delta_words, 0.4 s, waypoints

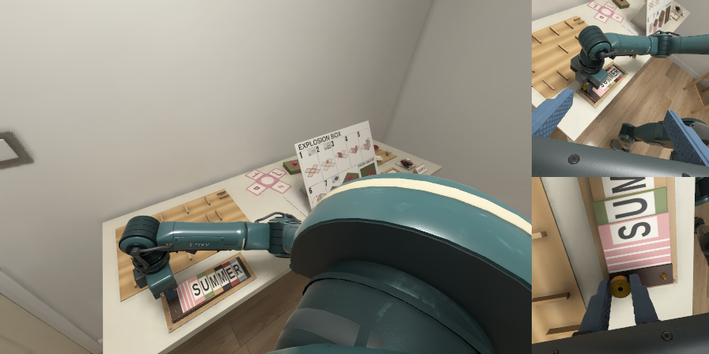R -245 532 260, -1 100 0, 59 0 -81, 24. L -280 233 66, 46 61 65, 87 -14 -48, 110. Base. Camera 570, 0 57 82, 100 0 0

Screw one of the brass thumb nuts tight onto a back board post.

R down 1 cw 1 open 10 L right 0 B500500500
